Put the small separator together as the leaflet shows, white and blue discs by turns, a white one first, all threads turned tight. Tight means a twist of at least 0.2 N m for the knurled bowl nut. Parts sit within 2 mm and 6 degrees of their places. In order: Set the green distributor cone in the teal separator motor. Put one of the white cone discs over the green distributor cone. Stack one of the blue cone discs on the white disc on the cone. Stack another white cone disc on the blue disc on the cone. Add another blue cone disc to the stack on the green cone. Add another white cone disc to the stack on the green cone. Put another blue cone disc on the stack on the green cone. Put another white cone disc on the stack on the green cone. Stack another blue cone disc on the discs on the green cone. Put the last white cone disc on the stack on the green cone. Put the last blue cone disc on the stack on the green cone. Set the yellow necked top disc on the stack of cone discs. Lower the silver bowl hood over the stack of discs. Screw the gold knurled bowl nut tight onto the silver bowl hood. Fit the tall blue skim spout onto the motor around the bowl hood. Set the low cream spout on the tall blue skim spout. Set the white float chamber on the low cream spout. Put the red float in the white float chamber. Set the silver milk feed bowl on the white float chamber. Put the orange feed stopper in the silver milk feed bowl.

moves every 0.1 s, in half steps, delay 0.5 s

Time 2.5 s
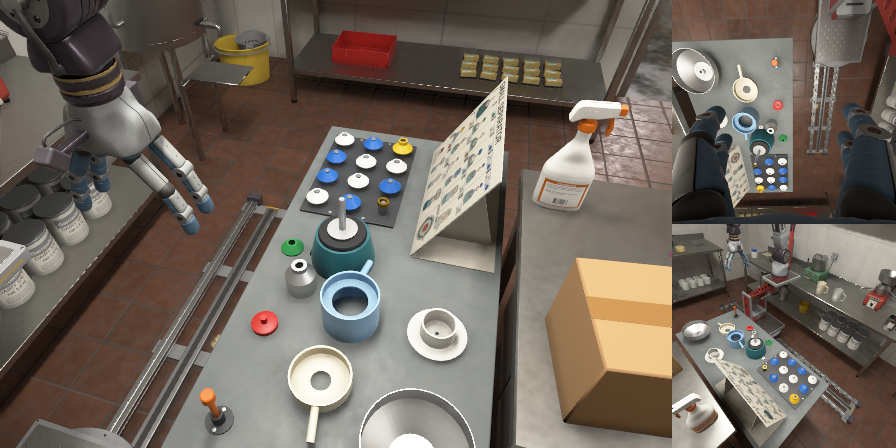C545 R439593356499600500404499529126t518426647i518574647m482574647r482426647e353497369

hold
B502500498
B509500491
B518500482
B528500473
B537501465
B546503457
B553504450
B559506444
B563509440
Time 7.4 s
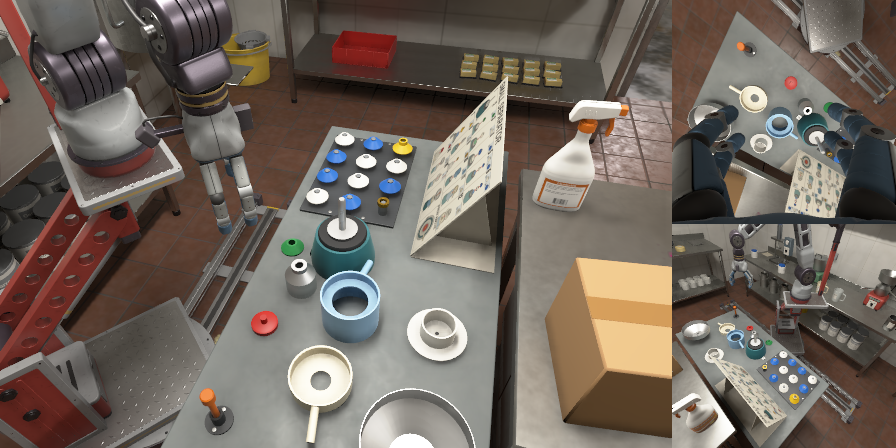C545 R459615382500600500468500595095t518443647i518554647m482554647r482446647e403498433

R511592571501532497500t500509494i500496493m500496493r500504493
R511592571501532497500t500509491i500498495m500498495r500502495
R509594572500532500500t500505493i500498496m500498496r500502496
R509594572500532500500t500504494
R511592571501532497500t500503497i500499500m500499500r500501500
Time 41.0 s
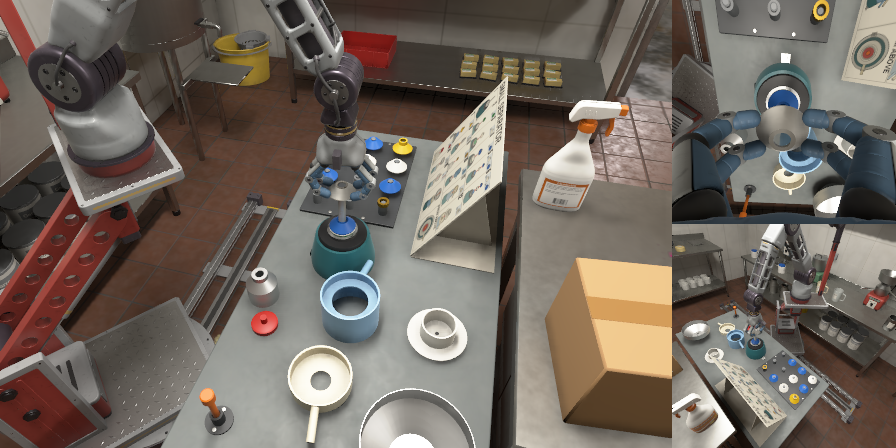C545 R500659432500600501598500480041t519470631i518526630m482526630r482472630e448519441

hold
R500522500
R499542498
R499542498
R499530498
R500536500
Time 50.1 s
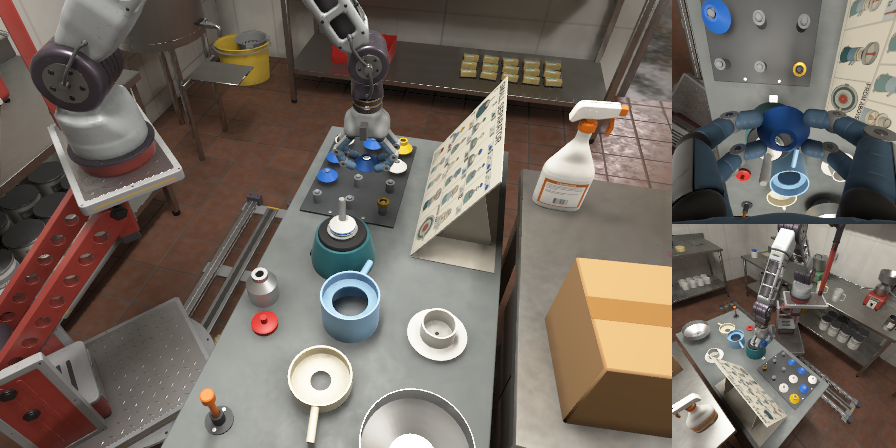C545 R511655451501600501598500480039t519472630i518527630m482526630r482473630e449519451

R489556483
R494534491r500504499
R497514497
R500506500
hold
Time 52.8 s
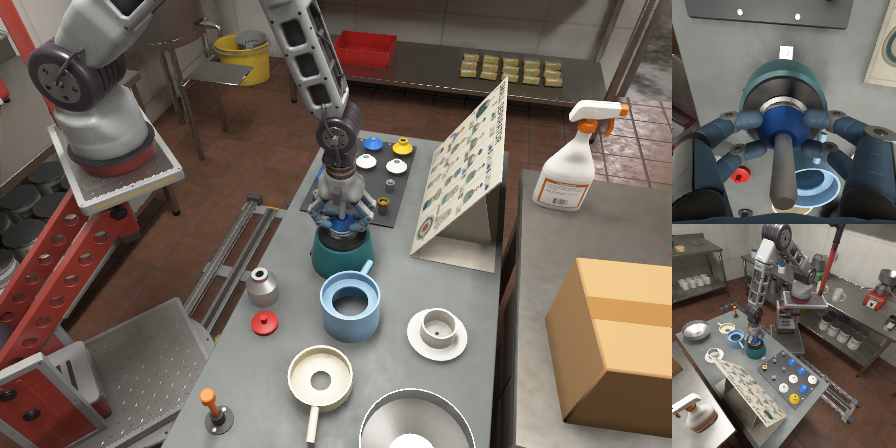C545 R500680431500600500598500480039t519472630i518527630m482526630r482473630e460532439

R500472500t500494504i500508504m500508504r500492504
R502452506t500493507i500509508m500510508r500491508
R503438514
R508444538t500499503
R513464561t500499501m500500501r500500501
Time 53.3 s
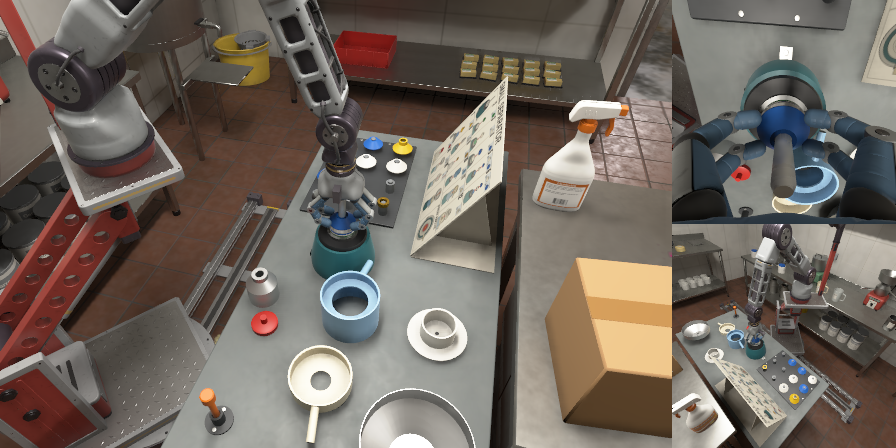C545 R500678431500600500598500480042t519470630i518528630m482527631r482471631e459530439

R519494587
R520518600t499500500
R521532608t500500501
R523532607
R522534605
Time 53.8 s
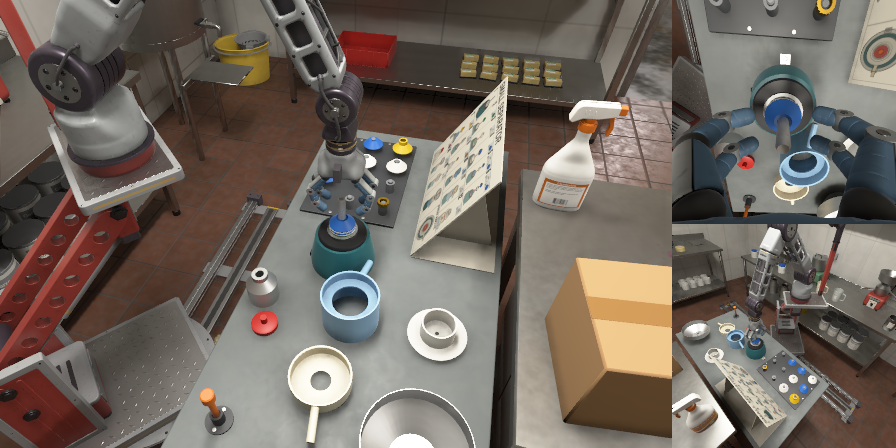C545 R501665437500600500598500480058t519463637i518538638m482538638r482462638e452522445

R522534605
R520532606
R521532608
R522534605
R522534605
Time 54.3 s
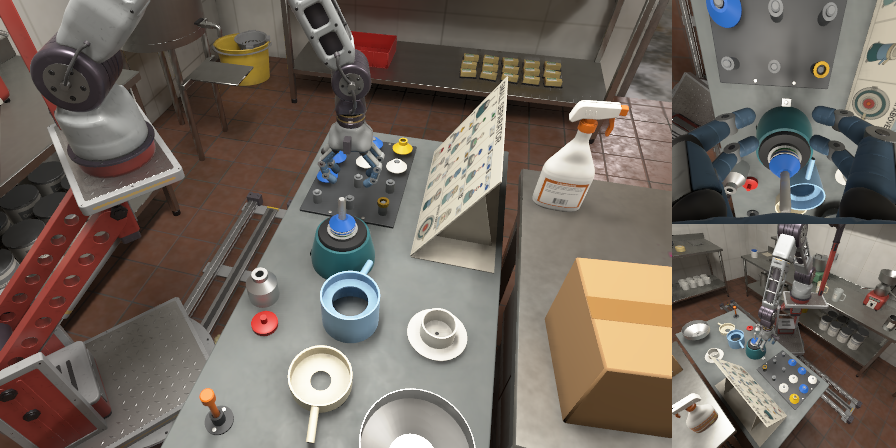C545 R507671463500600500598500480059t519463638i518538638m482537638r482462638e458529462

R522534605
R521534603
R518538590
R513540572
R509536546
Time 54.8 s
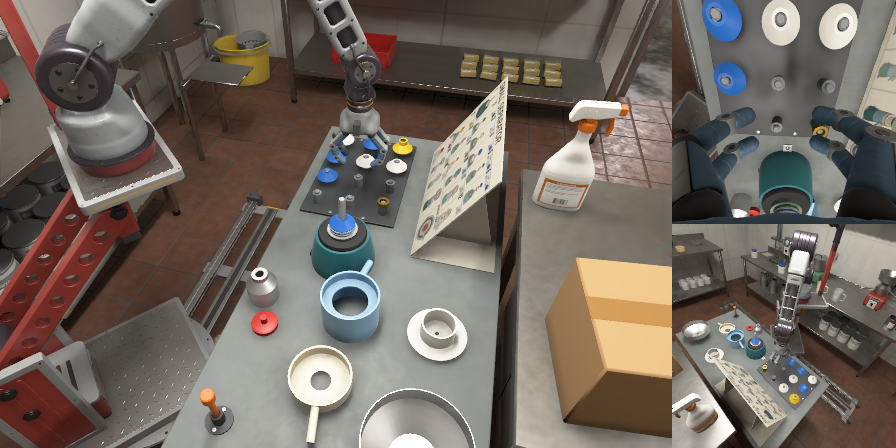C545 R512679491500600499598500480059t519463639i518538638m482537638r482462638e463539480

R505526524
R503514507
hold
hold
hold
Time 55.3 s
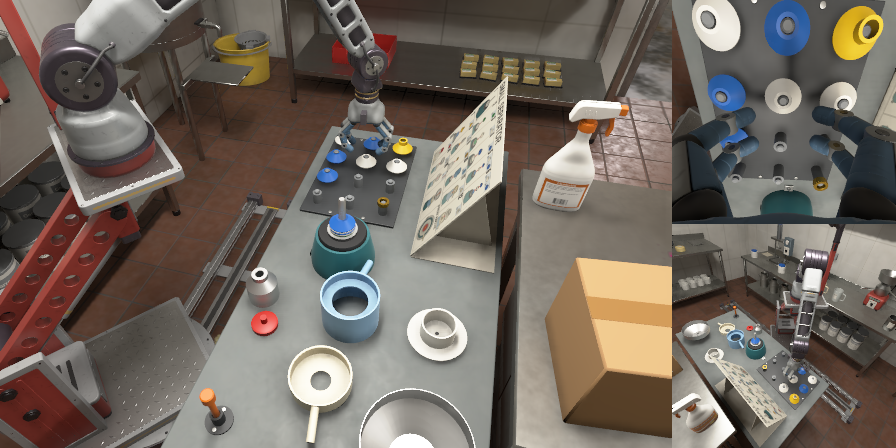C545 R517689514500600499598500480059t519463639i518538638m482537638r482462638e466551493

R500524500
R500548500
R500556500
R499542498
R499530498
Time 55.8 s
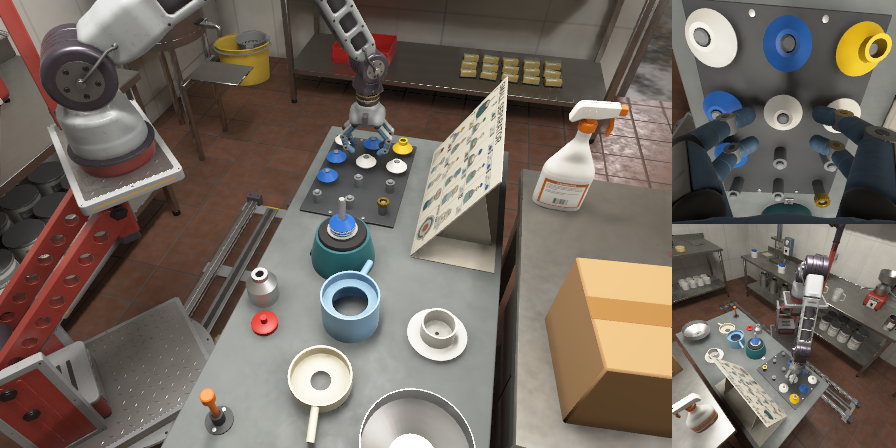C545 R517692516500600500598500480059t519463639i518538638m482537638r482462638e467553494

R500520500
hold
hold
hold
hold
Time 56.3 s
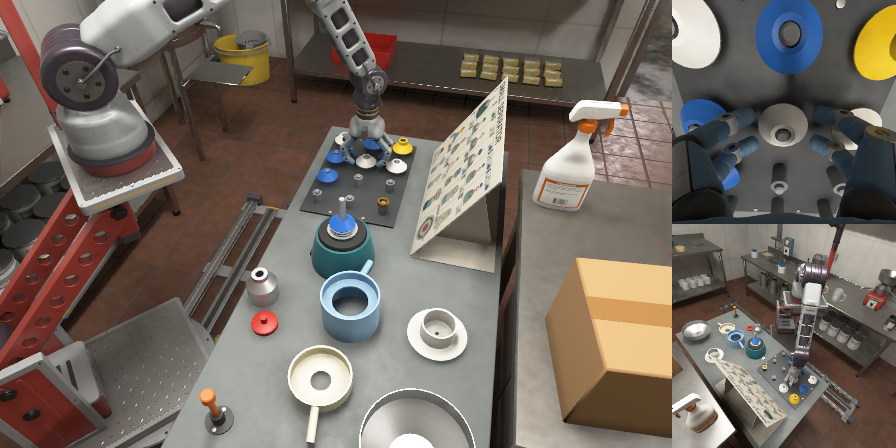C545 R517703516500600500598500480059t519463639i518538638m482537638r482462638e470561495

Rt500501498i500498498m500499498r500502498
Rt500505493i500495493m500495493r500505493
hold
Ri500496495m500496495r500504495
Rt500501498i500496498m500496498r500505498
Ri500495499m500496499
Rt500502499m500496499r500504499
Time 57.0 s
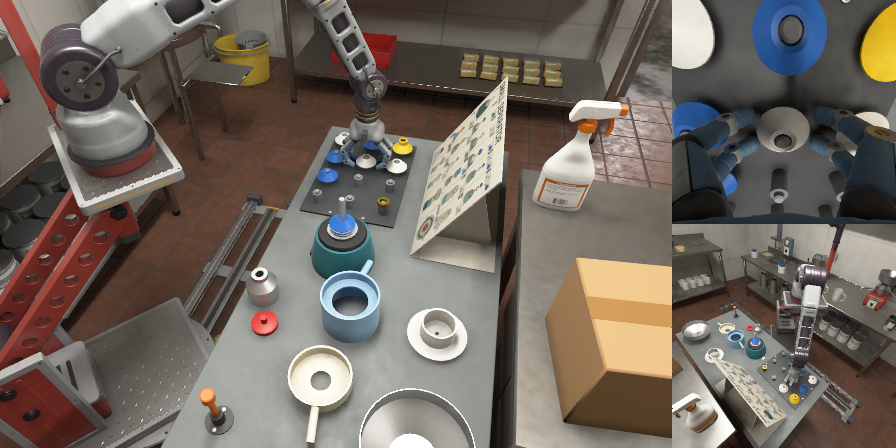C545 R517704516500600500598500480055t519465636i518535636m482535636r482465636e470562495

Rt500503500i500495500m500495500r500505500
Rt500504500i500495500m500495500r500505500
Ri500501500m500499500r500500499
Rt500505500i500501500m500501500r500499500
Rt500502499i500496499m500497499r500504499
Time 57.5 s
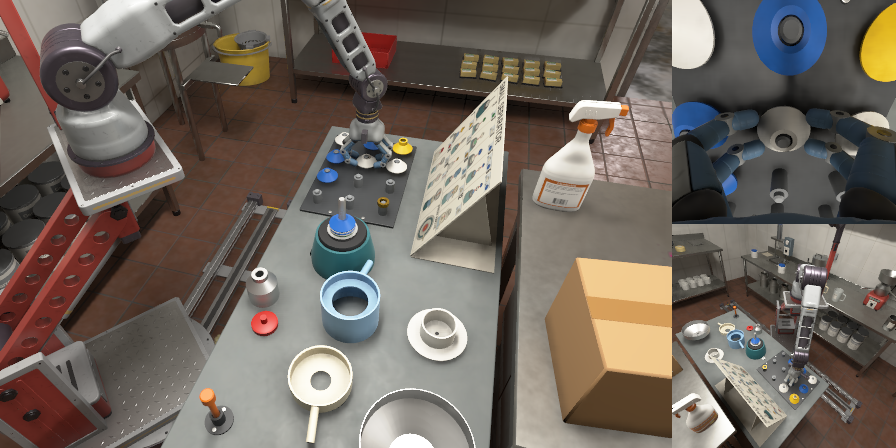C545 R517704516500600500598500480044t519468631i518529631m482529631r482471631e470562495

Rt500503498i500492497m500492497r500507498
hold
hold
R500496500i500493498m500493498
R500486500
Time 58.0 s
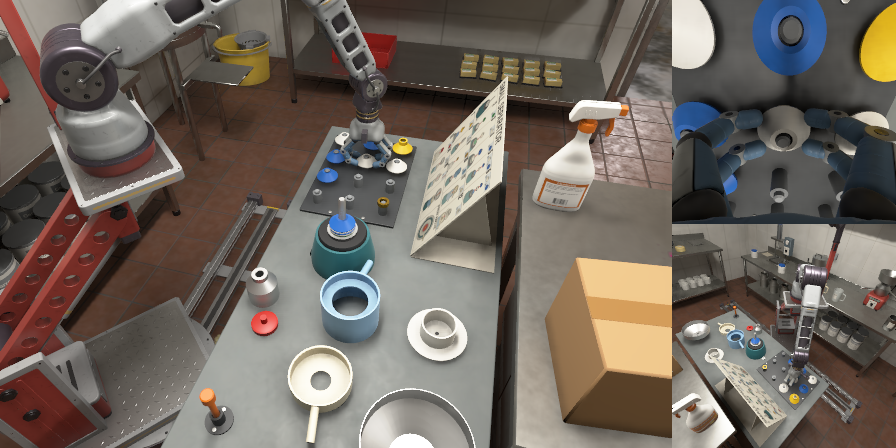C545 R517704516500600500598500480040t519472631i518528631m482527631r482472631e470562495

R500466500
R501446497
R498430484
R492422464
R489426438
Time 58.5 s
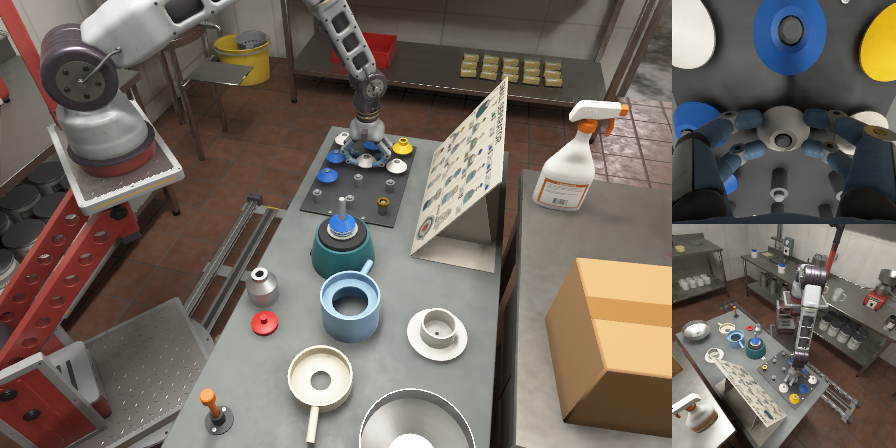C545 R517703516500600500598500480039t519471630i518527630m482526631r482473631e470561495

R482438417
R481446402
R480448400
R480448398
R480448398
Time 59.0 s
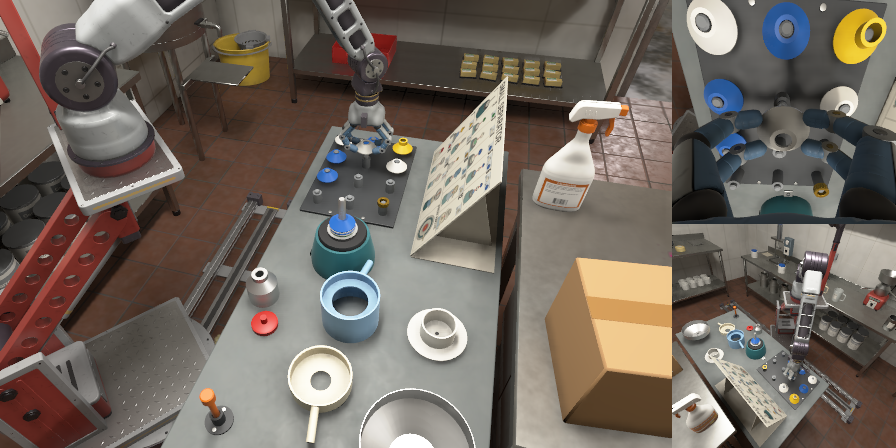C545 R516685509500600500598500480039t519471630i518527630m482526631r482472631e465546489

R480448398
R480450398
R480450398
R480450398
R480448398
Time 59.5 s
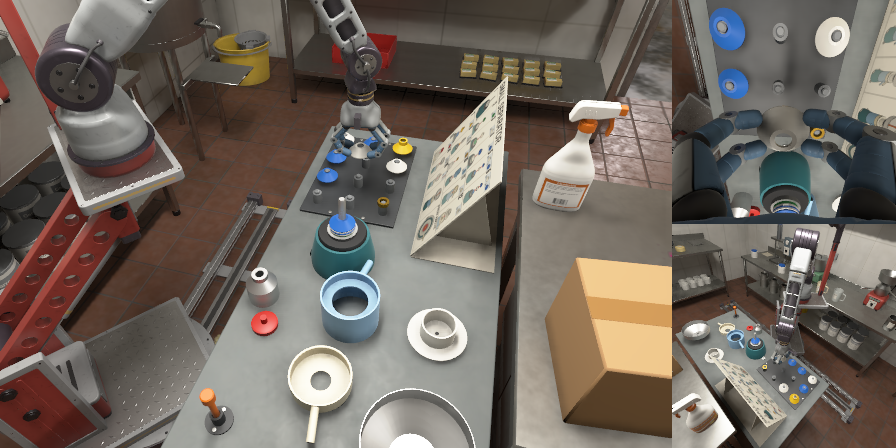C545 R510671483500600500598500480039t519471630i518527630m482526631r482472631e459531471

R480450398
R480462398
R481480402
R484510420
R488534442
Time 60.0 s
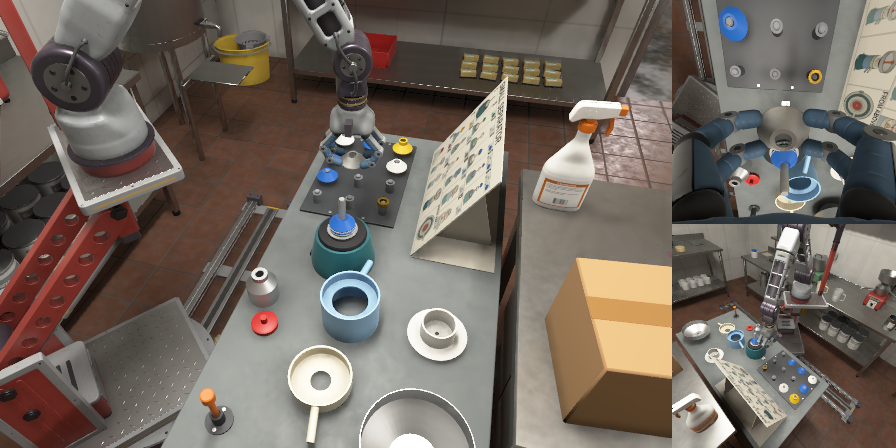C545 R505658456500600501598500480039t519471630i518527630m482526631r482472631e449519455

R493540466
R496528484
R499514496
hold
hold
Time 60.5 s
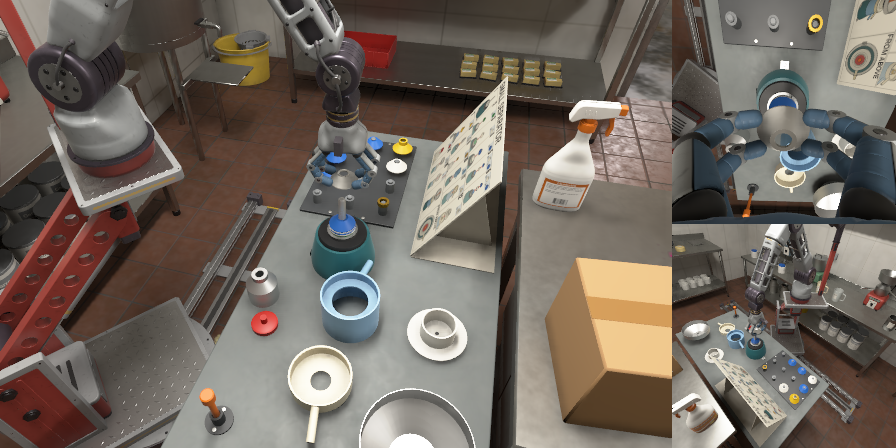C545 R501656433500600501598500480039t519471630i518527630m482526631r482472631e446517443

R500522500
R499542498
R499544498
R500530500
R500534500
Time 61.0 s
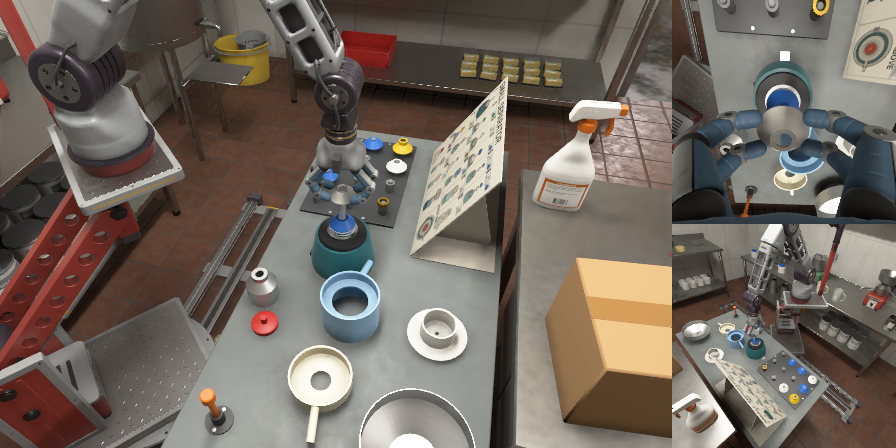C545 R500660431500600500598500480039t519471630i518527630m482526631r482472631e448519441

R500542500
R500548500
R500544500
R500534500
R500518500
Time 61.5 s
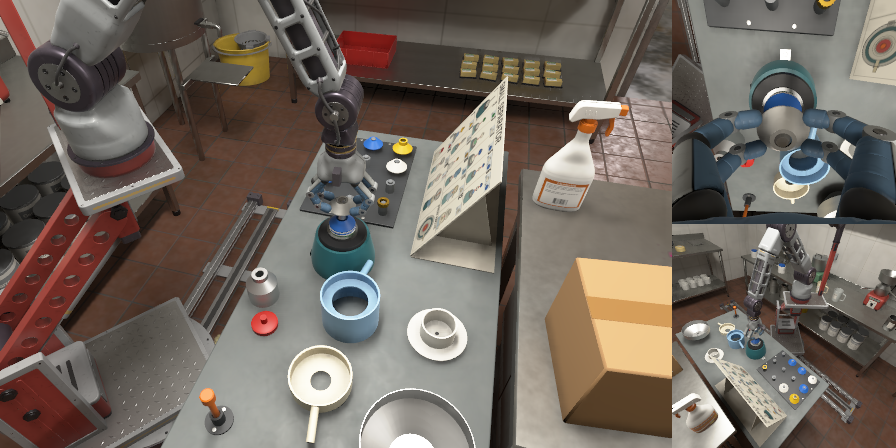C545 R500669431500600500598500480039t519471630i518526630m482526631r482472631e454525440

R500506500
hold
hold
Rt500504500i500494499r500508497
hold
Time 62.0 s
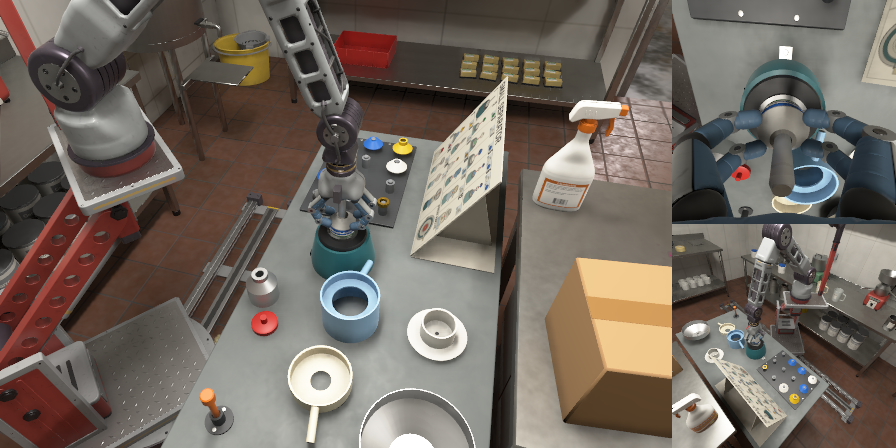C545 R500679431500600500598500480039t519471630i518526630m482526631r482472631e460532439

Rt500503499i500496499m500495498r500506498
Rt500501499i500498499m500498499r500502499
R500498500t500499499i500500499m500501500r500499500
R500496500i500501499
R500494500t500498500m500501500r500499500
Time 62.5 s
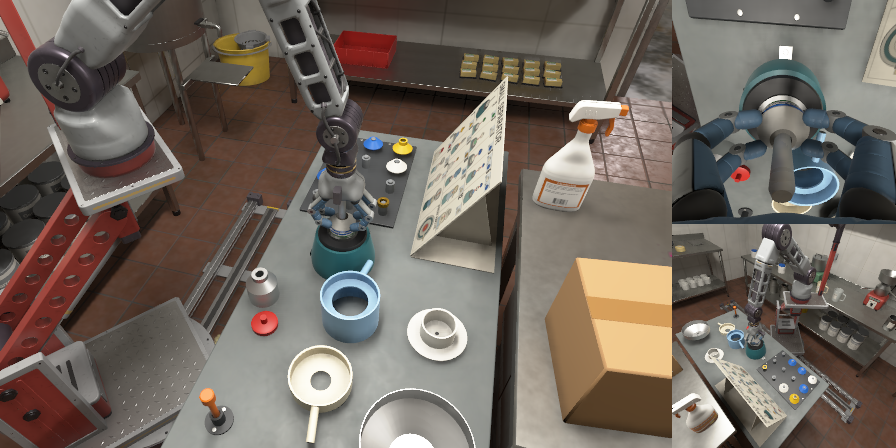C545 R500679431500600500598500480039t519472631i518526631m482526631r482472631e460532439

R500492500t500498500i500502500m500502500r500499500
R500488500t500496500i500504500m500504500r500496500
R500482500t500494505i500508505m500508504r500493505
R501474502t500493508i500509508m500509507r500492507
R500452504t500497505
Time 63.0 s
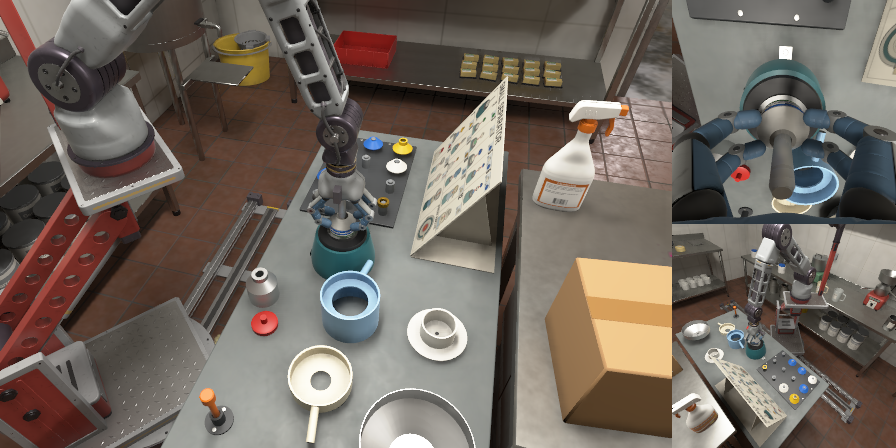C545 R500679431500600500598500480041t519470630i518527630m482527631r482471631e459531439

R499432509
R497416520t500501500
R496418534
R493440552
R490474568t500499501
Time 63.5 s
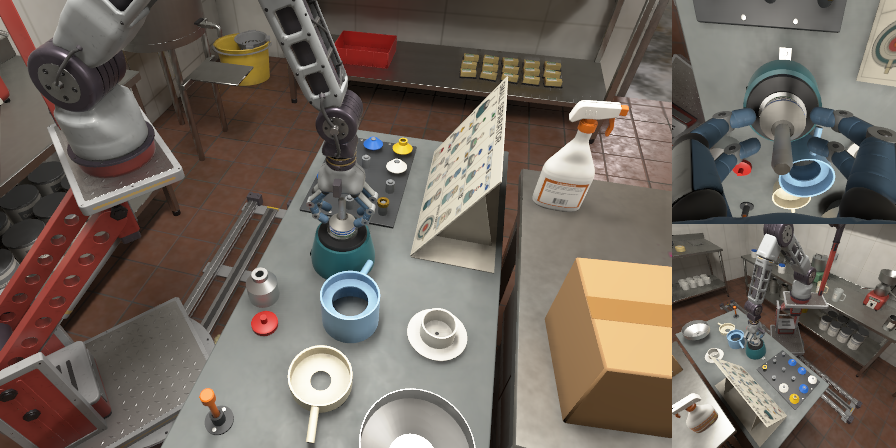C545 R500672431500600500598500480059t519462637i518537637m482537637r482463637e456527440

R487512582
R487538589
R487554593
R487556593
R487556593
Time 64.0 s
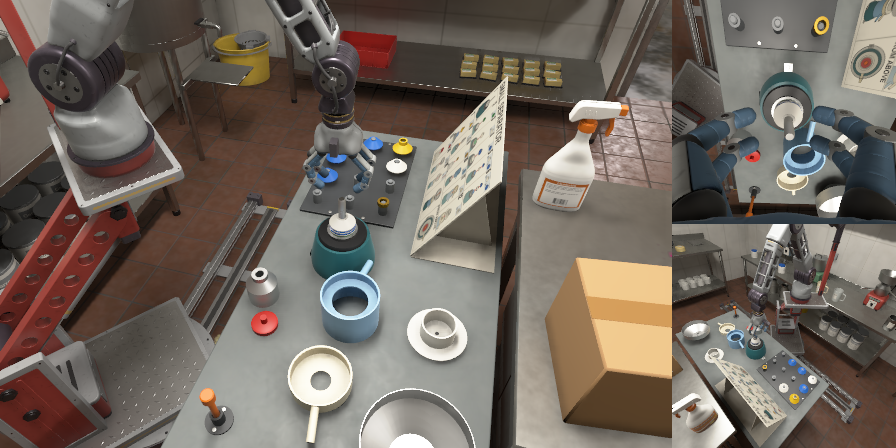C545 R499655442500600500598500480059t519463637i518538638m482537638r482462638e445516448

R486556591
R484556592
R487556593
R487554593
R487554589
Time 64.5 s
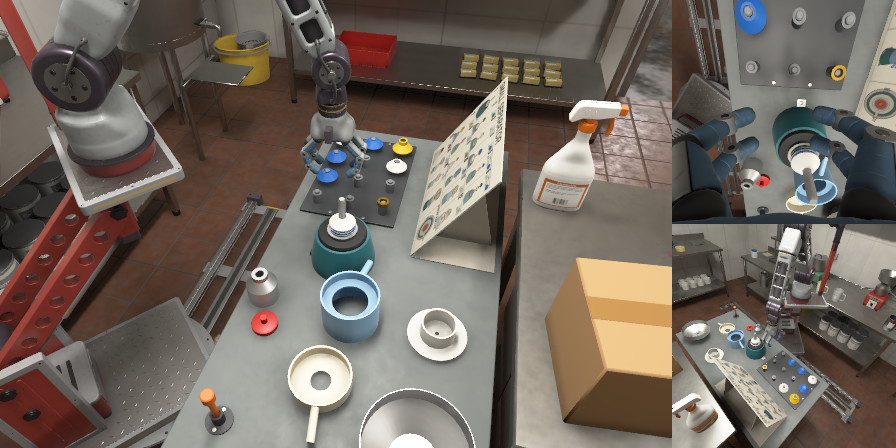C545 R495668466500600500598500480059t519463638i518538638m482537638r482462638e452522462

R486554580
R489552566
R493538543
R496524523
R499510509
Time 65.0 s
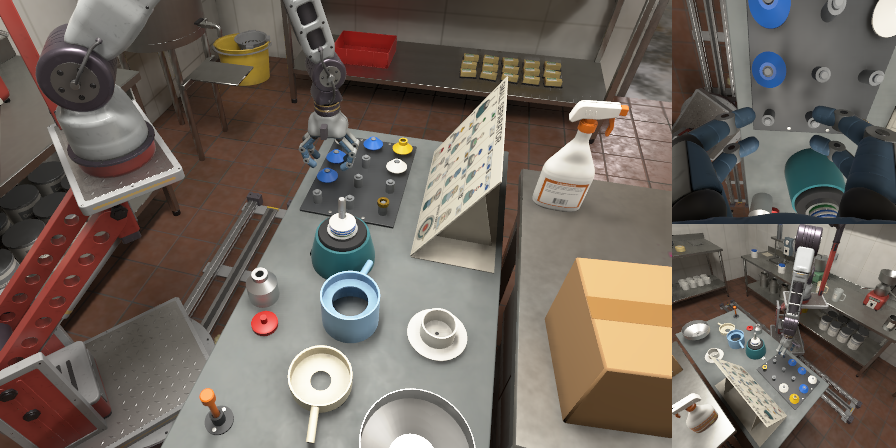C545 R491683490500600499598500480059t519463638i518538638m482537638r482462638e458533480

hold
R500500500
hold
R500504500
R500524500
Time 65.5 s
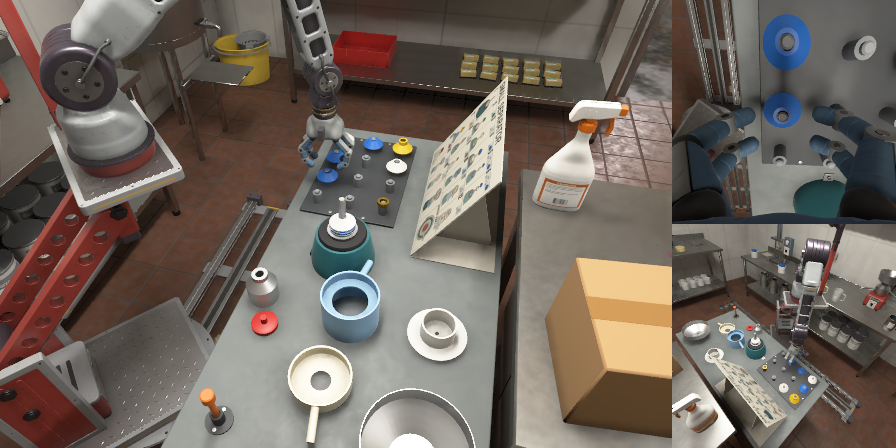C545 R490691501500600500598500480059t519463638i518538638m482537638r482462638e461540489

R499542498
R499540498
R500526500
R501524502
R500530500
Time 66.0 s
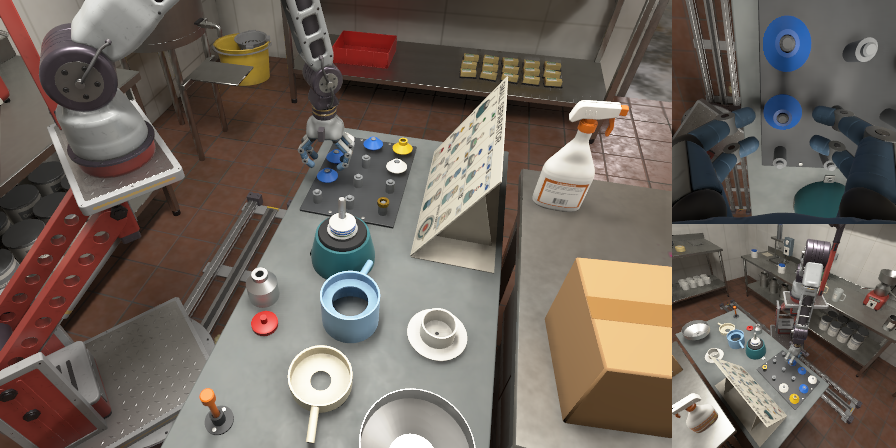C545 R490693501500600500598500480059t519463638i518538638m482537638r482462638e462542489

R500526500
R500518500
R500508500
hold
hold
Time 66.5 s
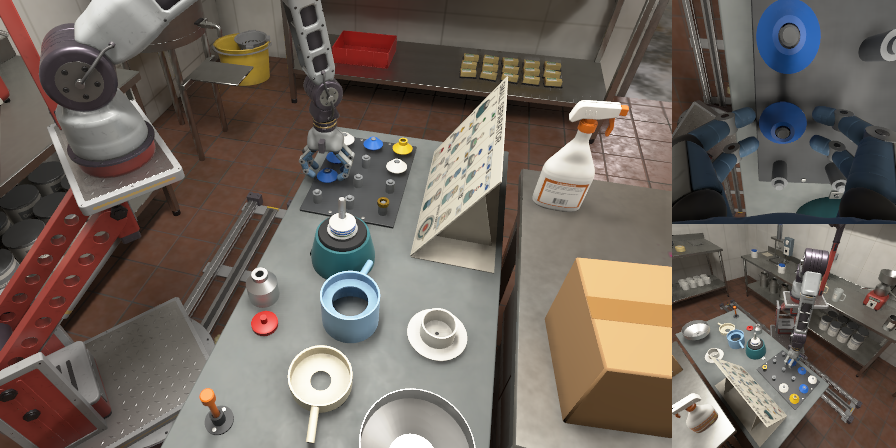C545 R490702501500600500598500480059t519463638i518538638m482537638r482462638e466549491

hold
Rt499503495i500496495m500496495r500504495
Rt499505493i500495493m500495493r500505493
Rt500504494i500495493m500495494r500505494
Ri500496496m500496497r500505497
Rt500501499i500495499m500496499r500505499
Ri500495500m500496500
